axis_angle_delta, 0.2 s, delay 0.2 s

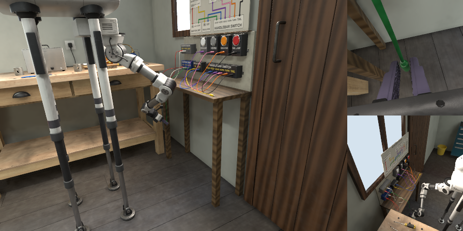R 612 147 439, 71 -5 -70, -5 -100 2, 17. Base. Camera -113 -1271 1061, 46 82 -33, 86 -50 -5

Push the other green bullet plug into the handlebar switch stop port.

position: -0.7 0.0 0.7; gripper: 0.0
base: 0.0 0.0 0.0
